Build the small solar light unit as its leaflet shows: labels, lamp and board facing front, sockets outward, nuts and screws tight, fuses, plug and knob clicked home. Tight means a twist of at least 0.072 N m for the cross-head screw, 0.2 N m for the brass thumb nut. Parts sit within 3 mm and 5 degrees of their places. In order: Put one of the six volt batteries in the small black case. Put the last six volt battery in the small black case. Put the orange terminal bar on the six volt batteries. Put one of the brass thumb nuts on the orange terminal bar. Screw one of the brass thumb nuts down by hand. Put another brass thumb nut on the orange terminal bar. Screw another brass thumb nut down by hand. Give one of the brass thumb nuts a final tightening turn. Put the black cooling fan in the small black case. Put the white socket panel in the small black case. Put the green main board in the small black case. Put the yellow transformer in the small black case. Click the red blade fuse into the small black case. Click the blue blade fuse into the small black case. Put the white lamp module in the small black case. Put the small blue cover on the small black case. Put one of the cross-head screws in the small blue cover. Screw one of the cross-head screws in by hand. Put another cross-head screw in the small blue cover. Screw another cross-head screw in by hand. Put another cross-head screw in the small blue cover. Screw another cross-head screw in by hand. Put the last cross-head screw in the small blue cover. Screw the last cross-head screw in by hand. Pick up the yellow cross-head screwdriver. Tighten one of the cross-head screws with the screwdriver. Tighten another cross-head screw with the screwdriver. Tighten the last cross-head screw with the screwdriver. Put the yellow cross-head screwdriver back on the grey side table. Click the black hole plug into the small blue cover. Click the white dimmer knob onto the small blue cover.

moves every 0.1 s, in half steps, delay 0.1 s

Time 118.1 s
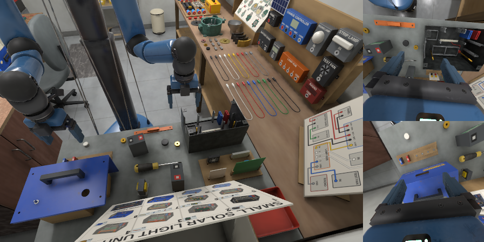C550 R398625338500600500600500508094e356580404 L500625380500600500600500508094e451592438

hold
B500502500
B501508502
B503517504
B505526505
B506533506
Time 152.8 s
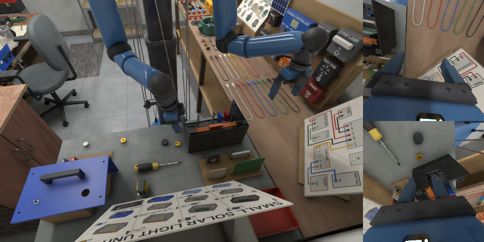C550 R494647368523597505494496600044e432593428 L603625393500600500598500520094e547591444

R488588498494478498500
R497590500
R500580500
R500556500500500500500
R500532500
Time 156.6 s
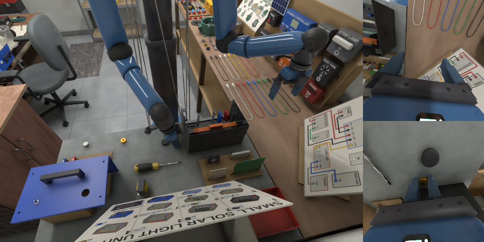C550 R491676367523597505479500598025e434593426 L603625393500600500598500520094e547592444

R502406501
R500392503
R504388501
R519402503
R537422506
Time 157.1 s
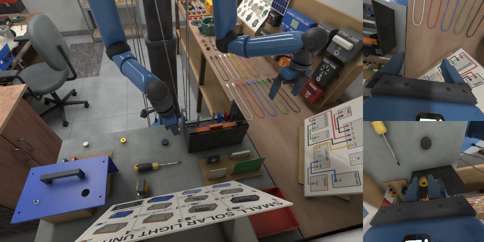C550 R492651367524597505479501598025e431594430 L603625393500600500598500520094e547591444

R565450510
R589476516
R602496519
R609508520
R612512519
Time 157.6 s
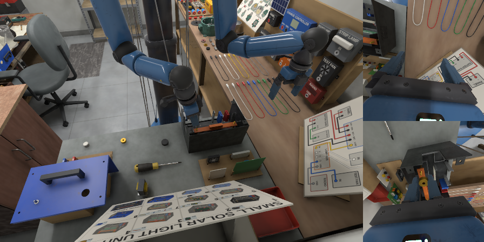C550 R514640371523597505479500598025e440592423 L603625393500600500598500520094e547592444

R612512519
R612512519
R611512518
R596512516
R578508514
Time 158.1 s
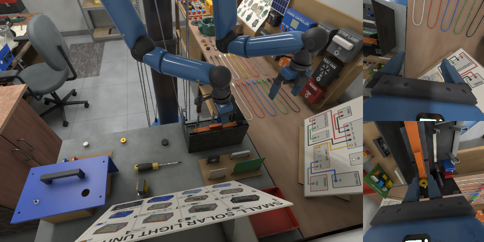C550 R542644376523597505479500598025e461584415 L603625393500600500598500520094e547592444

R553506508500502497500
R532502506
R513500503
R503500500
hold
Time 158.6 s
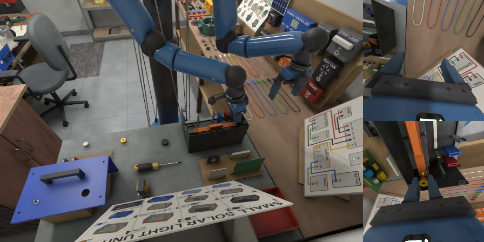C550 R556645378524597505480500598025e471578413 L603625393500600500598500520094e547591444

hold
hold
R498506499
R494512498
R494514498
R497516500
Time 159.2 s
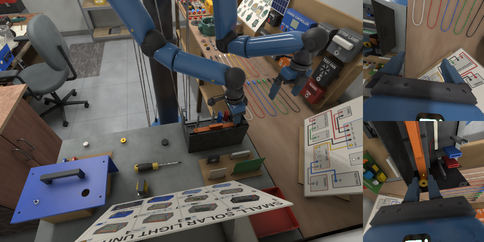C550 R555646378524597505480500598025e471578412 L603625393500600500598500520094e547591444

R500516500499500502500
R500514500
hold
hold
hold
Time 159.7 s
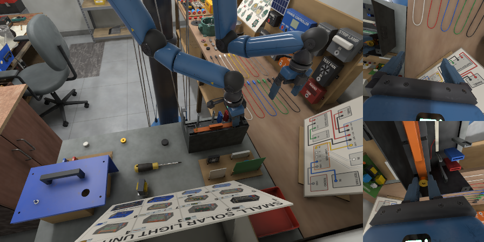C550 R555650378524597505480500598025e472577412 L603625393500600500598500520094e547591444

R498506499500500500510
R498506499500500500508
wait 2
R500502500
hold
R499490502
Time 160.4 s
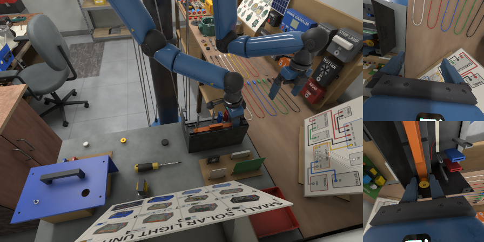C550 R555651378524597505480500598033e472577412 L603625393500600500598500520094e547592444

R500474500
R500466500
R500466500
R500474500497488500500
R500484500493470502500
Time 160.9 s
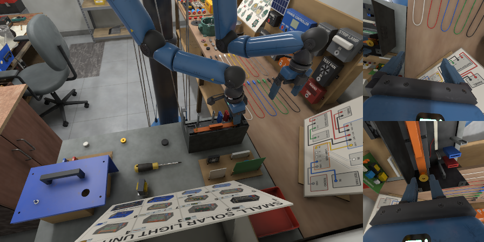C550 R555644378524597505480500598033e471578413 L603625393500600500598500520094e547591444

R500494500489454504500
R502498501486444504500
R500500503486440504500
R500498500486438504500
R500500500488436505500
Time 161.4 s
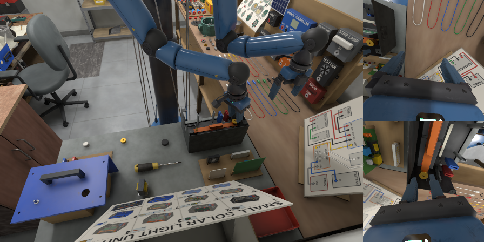C550 R555642378519598504439508579033e473577412 L603625393500600500598500520094e547591444

R500500500489436504500
R500498500489436504500
R500500500489438504500
R500500500490438505500
R500500500492436506500
